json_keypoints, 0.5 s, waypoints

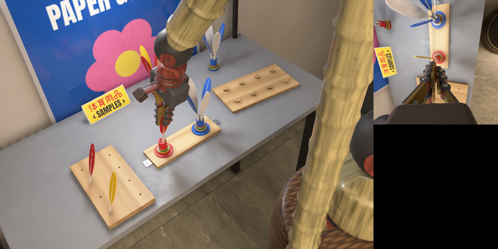R 466 288 165, 28 9 -96, -91 -29 -30, 0. Base. Camera -275 441 873, 69 -20 -70, -34 -94 -7
{"arm": {"points": [432.5, 277.8, 279.7, 475.5, 291.4, 168.1, 457.3, 285.6, 162.2]}, "base": [0.0, 0.0, 0.000]}

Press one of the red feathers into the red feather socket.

{"arm": {"points": [432.3, 278.5, 274.1, 475.3, 292.1, 162.5, 457.2, 286.3, 156.6]}, "base": [-0.1, 0.0, 0.000]}
